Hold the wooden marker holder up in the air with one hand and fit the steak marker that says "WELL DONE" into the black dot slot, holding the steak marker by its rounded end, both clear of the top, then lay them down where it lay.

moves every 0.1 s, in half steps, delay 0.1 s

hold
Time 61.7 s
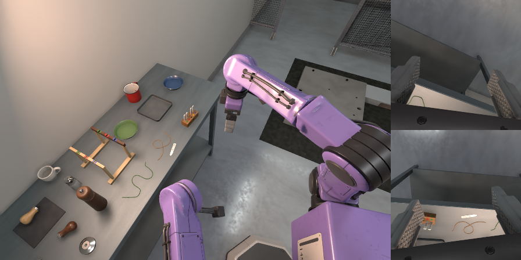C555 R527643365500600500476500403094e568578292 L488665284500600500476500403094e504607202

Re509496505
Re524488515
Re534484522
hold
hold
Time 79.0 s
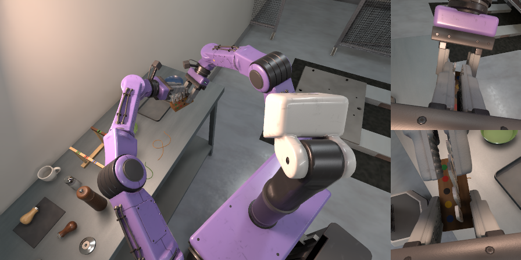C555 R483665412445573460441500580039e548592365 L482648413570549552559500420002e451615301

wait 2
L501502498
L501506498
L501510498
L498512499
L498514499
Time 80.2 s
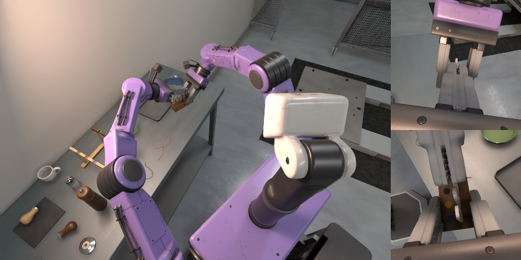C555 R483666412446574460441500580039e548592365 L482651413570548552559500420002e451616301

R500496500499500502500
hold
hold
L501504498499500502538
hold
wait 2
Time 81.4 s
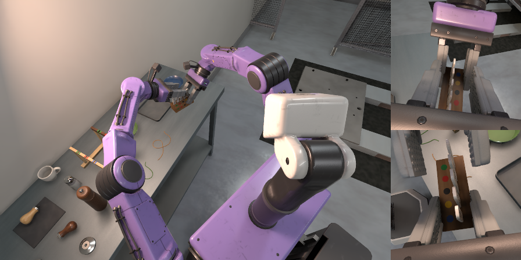C555 R483668413446573458438500579039e547593366 L481649411570549552559500420040e450615300

R522606535501474498500 L456434410
R526626541501470498500e480602572 L449436390
R526634541501470498500e480616570 L447438381
R523630538503472500500e483618559 L450442380
R519614530502478501500e491606545 L460452399
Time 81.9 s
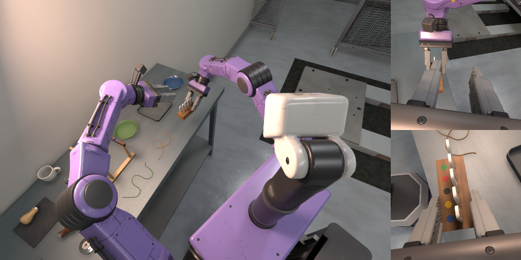C555 R488691421456574448424501565039e544610380 L472636392570549553560501420040e441602282

R514594520502484501500 L470464424
R509568511 L484480454
R503546505
R500526503
R499514502
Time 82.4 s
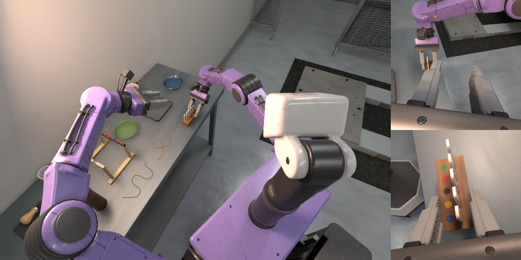C555 R490708424461574445419500558039e542628387 L467630380570549552560500420040e437596268

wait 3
R500502500501500498500
hold
hold
R500502500501500498521
hold
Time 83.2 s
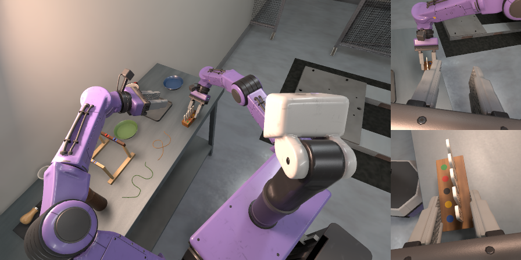C555 R490709424460574445419500558039e542629387 L467630379570549552559500420040e437596268

hold
hold
R500496500
R502488501
R506474505
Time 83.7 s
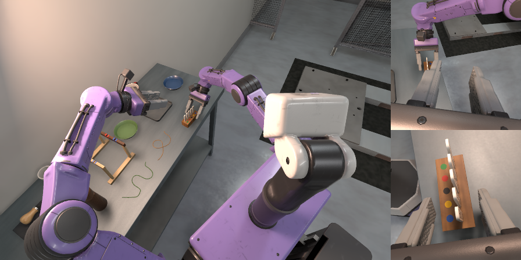C555 R490709424461574445419500558060e542629387 L467630380570549552559500420040e437596268

R509458511
R513438516
R514420520
R517408523
R519406524
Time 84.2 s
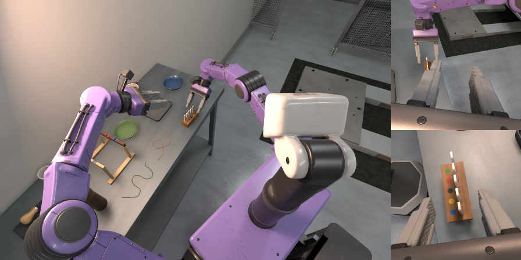C555 R492698427461574446419500558060e544624387 L467630380570549552559500420040e437596268

R517416523
R514436517
R509460511
R505480504
hold
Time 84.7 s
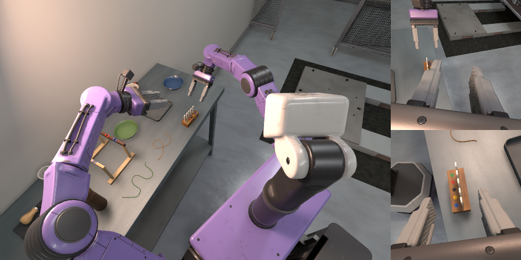C555 R495683431461574446419500558060e549619387 L467630380570549552559500420040e437596268

R500498500
hold
hold
hold
hold
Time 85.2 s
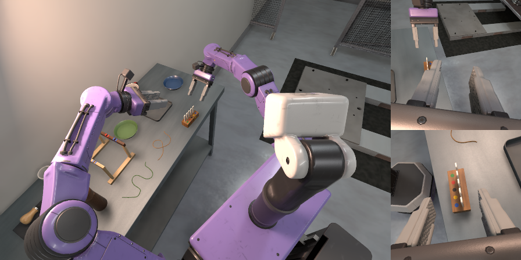C555 R495683431461574445419500558060e549619387 L467630380570549552559500420040e437596268

hold
hold
hold
hold
hold
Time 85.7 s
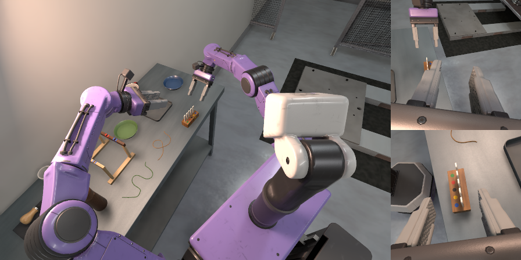C555 R495683431461574445419500558060e549619387 L467630380570549552559500420040e437596268

done
